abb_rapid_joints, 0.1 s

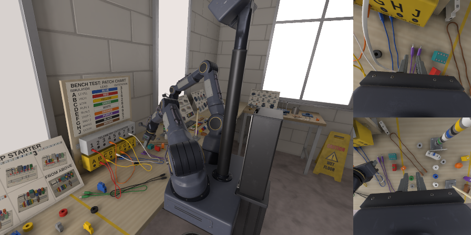R joints 11 26 -13 89 -10 44 -17, 522 -401 253, 26 0 -97, -1 -100 0, 20. L joints -49 89 -25 47 -8 48 61, 575 -186 78, 34 7 -94, 20 -98 0, 20. Torso joints 583. Base. Camera -167 678 679, 47 -82 -32, -86 -51 4
T_ROB_R: MoveAbsJ [10.6,25.5,-12.7,89.4,-10.4,44.4,-17.3], vmax, fine, tool0;
T_ROB_R: g_MoveTo 20.0;
T_ROB_L: MoveAbsJ [-48.6,89.2,-24.6,46.6,-8.1,48.2,61.4], vmax, fine, tool0;
T_ROB_L: g_MoveTo 20.1;
Set_torso [582.9];
Set_base [0.0,0.0,0.0];

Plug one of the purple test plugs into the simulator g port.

T_ROB_L: MoveAbsJ [-50.2,89.9,-26.3,48.2,-8.9,45.6,63.6], vmax, fine, tool0;
T_ROB_L: g_MoveTo 15.0;
Set_base [0.1,0.0,0.0];
